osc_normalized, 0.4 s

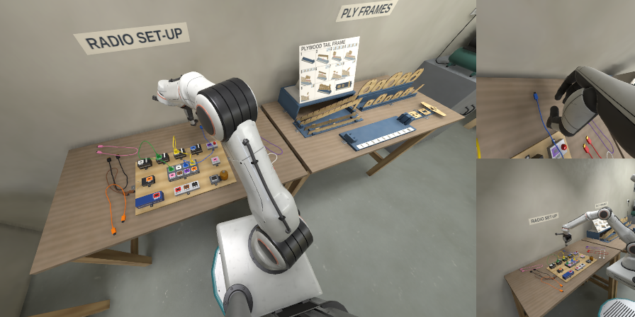R 742 179 111, -1 -6 -100, 81 -58 3, 8, tips 24 46 154, 25 88 156, 9 61 105, -14 57 94, -30 56 85. Base. Camera 13 139 714, 57 -15 -81, -25 -97 0

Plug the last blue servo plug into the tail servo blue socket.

[0.226, -0.198, -0.353, 0.109, -0.015, -0.075, 0.89, 0.000, 0.000, 0.000, 0.000, 0.000, 0.000, 0.000, 0.000, 0.000, 0.000, 0.000, 0.000, 0.000, 0.000, 0.000, 0.000, 0.000, 0.000]
